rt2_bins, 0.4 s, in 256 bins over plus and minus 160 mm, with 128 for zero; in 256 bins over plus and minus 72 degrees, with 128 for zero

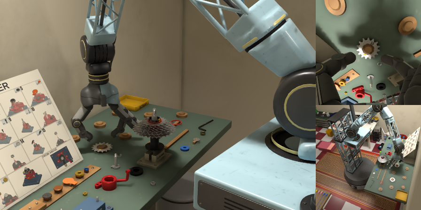R 690 -16 52, -1 0 -100, -53 -85 0, 56, tips 0 -41 164, 30 125 157, 0 39 166, -30 120 161. Camera -206 791 618, 60 -72 -36, -77 -64 0

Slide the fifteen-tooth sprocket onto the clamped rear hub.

0 129 128 123 128 128 128 161 128 128 128 128 128 128 128 128 128 128 127 129
